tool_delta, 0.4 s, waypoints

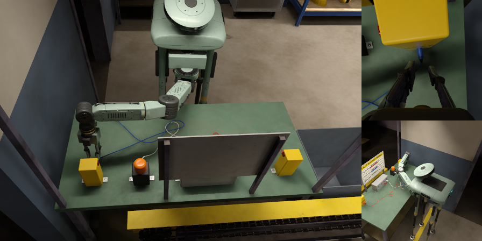R -354 1097 684, -1 98 -20, -100 0 5, 32. Base. Camera 1187, 4 77 64, 100 -5 0

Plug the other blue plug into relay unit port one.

R421490475486523545500 B500500500
